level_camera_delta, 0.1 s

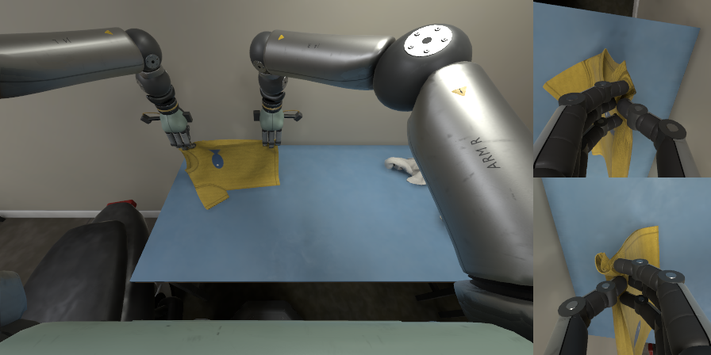R 16 410 538, 0 99 16, 3 16 -99, 0, tips 0 -4 143, 23 0 143, 0 13 148, -23 2 144. L -292 410 527, -1 99 16, -3 -16 99, 0, tips 0 3 142, 23 -2 144, 0 -14 147, -23 -5 145. Base. Head 0 49. Camera 601, 0 75 66, 100 0 0

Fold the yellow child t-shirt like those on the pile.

R506479508504500500500t500511495i500500500m500486495r500498499 L505479509504500500500t500490495i500500500m500513495r500503499 E501500
